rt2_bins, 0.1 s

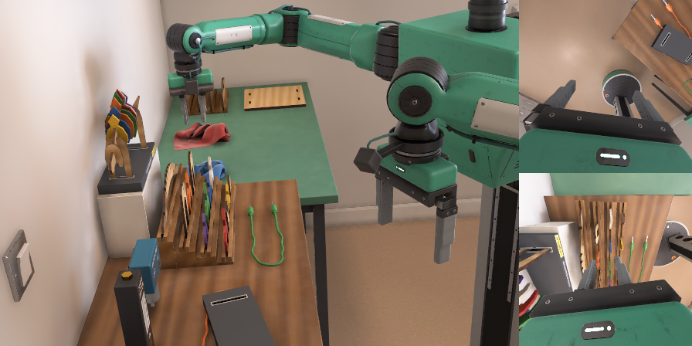R 491 -551 268, 0 1 -100, -95 30 0, 34. L 530 346 374, 0 -1 -100, -1 -100 1, 110. Camera 1054 951 852, -40 -81 -43, -88 47 -7

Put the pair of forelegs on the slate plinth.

0 129 120 115 126 128 116 176 128 128 128 128 128 128 0
